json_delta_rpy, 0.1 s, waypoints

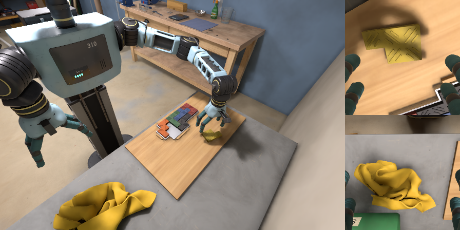R 351 -214 247, 0 0 -100, 0 100 0, 112, tips 19 -66 131, 19 66 131, -19 66 131, -19 -66 131. L 553 277 81, -2 -1 -100, -44 -90 2, 92, tips 19 54 131, 19 -54 131, -19 -55 131, -19 55 131. Base. Camera 734 -195 634, -45 52 -73, 73 68 3

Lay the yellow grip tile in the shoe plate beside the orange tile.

{"right": {"position": {"x": -0.6, "y": 0.4, "z": 0.2}, "rotation": {"roll": 0.1, "pitch": 0.0, "yaw": 0.0}}, "left": {"position": {"x": 19.8, "y": 2.1, "z": -7.7}, "rotation": {"roll": 0.3, "pitch": -1.2, "yaw": 7.2}, "thumb": {"thumb_x": 0.0, "thumb_y": -0.7, "thumb_z": -0.4}, "index": {"index_x": 0.0, "index_y": -0.3, "index_z": -0.1}, "middle": {"middle_x": 0.0, "middle_y": -0.4, "middle_z": -0.1}, "ring": {"ring_x": 0.0, "ring_y": -0.3, "ring_z": -0.1}}, "base": {"forward": 0.3, "left": -0.9, "turn_left": 0.0}}
